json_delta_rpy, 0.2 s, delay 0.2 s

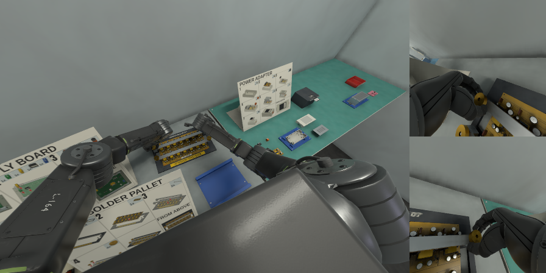R 578 -225 847, 0 0 -100, 80 -60 0, 25, tips 13 20 104, 20 58 105, 6 59 105, -9 36 47, -18 35 42. L 573 78 848, 0 0 -100, -40 -92 0, 21, tips 12 -23 104, 19 -57 105, 5 -57 104, -8 -34 53, -18 -33 48. Base. Camera 120 -29 1498, 52 -23 -83, -40 -92 0

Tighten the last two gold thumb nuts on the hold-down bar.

{"right": {"position": {"x": -1.6, "y": -0.1, "z": -0.5}, "rotation": {"roll": 0.3, "pitch": 0.2, "yaw": 23.4}, "grip": 0.41, "ring": {"ring_x": 0.0, "ring_y": -0.5, "ring_z": 1.6}, "little": {"little_x": 0.0, "little_y": -0.1, "little_z": 1.1}}, "left": {"position": {"x": -0.9, "y": -0.9, "z": -0.2}, "rotation": {"roll": 0.1, "pitch": -0.1, "yaw": -21.9}, "grip": 0.06, "thumb": {"thumb_x": -0.1, "thumb_y": -1.4, "thumb_z": -0.9}, "ring": {"ring_x": 0.1, "ring_y": 0.1, "ring_z": -1.0}, "little": {"little_x": -0.7, "little_y": 0.0, "little_z": -1.2}}}
